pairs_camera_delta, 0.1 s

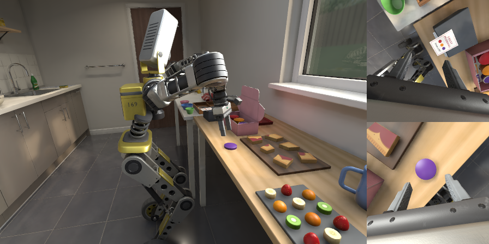R 199 39 839, 23 95 22, -51 31 -80, 70. L 103 -212 1220, 5 94 33, 85 13 -51, 66. Base. Camera 405, -5 -94 -33

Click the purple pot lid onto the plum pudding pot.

R: position x=+0 y=+1 z=-1 rotation rx=-0.3 ry=+0.6 rz=+0.1 | L: position x=+0 y=+0 z=+0 | base forward=+0 left=+0 turn_left=+0.0
